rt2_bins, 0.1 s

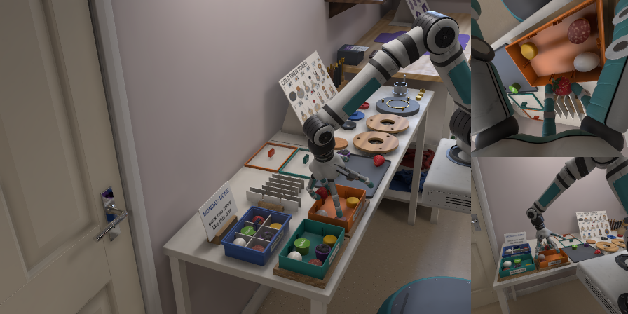R 427 252 106, -7 -34 -94, 98 17 -13, 114, tips 0 -119 127, 112 -37 129, 29 41 147, -16 20 156, -112 -36 129. Base. Camera -2 1631 988, 43 -77 -47, -89 -46 -6

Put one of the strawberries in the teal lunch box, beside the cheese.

0 129 137 128 129 127 155 77 128 128 128 128 128 128 128 128 128 128 128 128 128 128 128 128 128 128
